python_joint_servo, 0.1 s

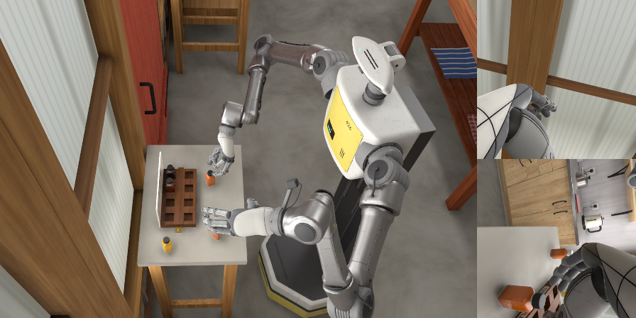R joints 21 60 -54 129 41 -33 -44, 520 -160 111, 64 12 -76, -18 98 0, 37, tips 14 24 133, 25 78 135, 7 77 135, -11 43 71. L joints 47 61 9 125 79 -88 80, 586 280 610, 20 -73 -66, -98 -18 -9, 104, tips 9 10 133, 25 -112 135, 7 -113 135, -11 -113 131. Torso joints 911. Camera 755 815 1640, -18 -54 -82, -97 25 5
right.servo_j([0.367, 1.056, -0.948, 2.258, 0.708, -0.574, -0.763])
right.gripper.move(0.037)
right.move_thumb(0.014, 0.024, 0.133)
right.move_index(0.025, 0.078, 0.135)
right.move_middle(0.007, 0.077, 0.135)
right.move_ring(-0.011, 0.043, 0.071)
left.servo_j([0.819, 1.067, 0.160, 2.180, 1.381, -1.539, 1.398])
left.gripper.move(0.104)
left.move_thumb(0.009, 0.010, 0.133)
left.move_index(0.025, -0.112, 0.135)
left.move_middle(0.007, -0.113, 0.135)
left.move_ring(-0.011, -0.113, 0.131)
torso.move(0.911)

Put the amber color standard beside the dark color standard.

right.servo_j([0.367, 1.049, -0.953, 2.244, 0.708, -0.567, -0.770])
right.gripper.move(0.039)
right.move_thumb(0.014, 0.022, 0.133)
right.move_index(0.025, 0.080, 0.135)
right.move_middle(0.007, 0.079, 0.135)
